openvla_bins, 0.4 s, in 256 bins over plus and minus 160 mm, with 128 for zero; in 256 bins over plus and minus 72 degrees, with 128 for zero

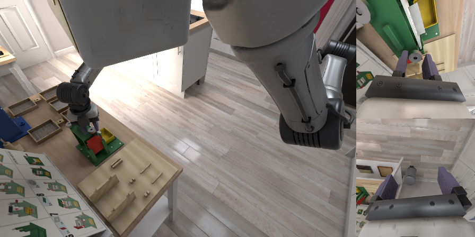R 465 -82 661, -4 64 77, 91 34 -23, 94. L -358 36 717, -3 69 72, 95 -22 24, 35. Base. Camera 721, 3 -69 -72

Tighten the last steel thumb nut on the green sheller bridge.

128 128 128 128 128 128 255 128 127 127 130 68 66 95 128 128 128
